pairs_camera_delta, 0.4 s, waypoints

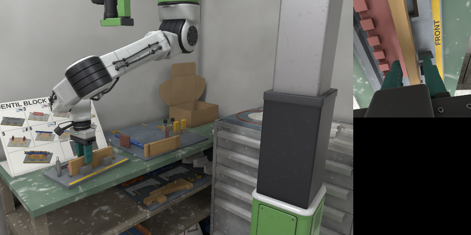R -357 158 1105, 0 96 27, 80 16 -58, 36. Base. Camera 515, 0 -96 -27

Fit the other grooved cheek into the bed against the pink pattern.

position x=+2 y=-14 z=-3 grip=+4 | base forward=+0 left=+0 turn_left=+0.0
